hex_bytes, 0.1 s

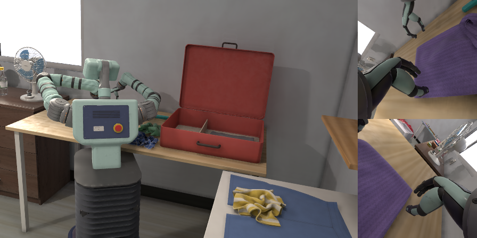R -420 642 2266, 1 100 -1, -97 1 26, 36, tips 13 15 104, 18 63 105, 4 64 105. L -477 642 2049, 0 100 0, 22 0 -98, 37, tips 13 -15 105, 18 -64 105, 3 -64 105. Base. Camera 748, 2 31 95, 100 -8 0

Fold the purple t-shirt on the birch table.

8158BC81D7FB8057DD8AB8008008008007ED80D8007F180D7647A58227FB7E871E8DF800800800800800800800800800800800800
